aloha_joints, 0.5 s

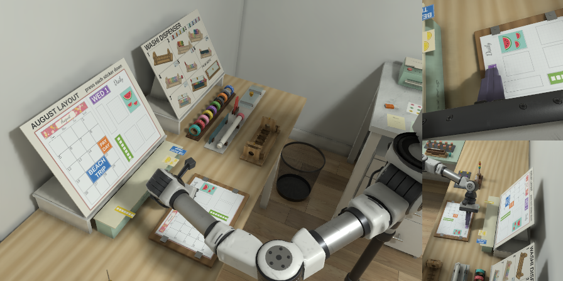R joints -44 78 93 83 64 72 75, 772 -125 37, -19 -61 -77, -95 30 0, 0. Torso joints 616. Camera 645 632 908, 6 -76 -65, -99 -14 7
[-0.761, 1.366, 1.619, 1.457, 1.109, 1.262, 1.301, 0.00, 0.616]

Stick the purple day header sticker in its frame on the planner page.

[-0.741, 1.351, 1.634, 1.469, 1.127, 1.230, 1.279, 0.00, 0.616]
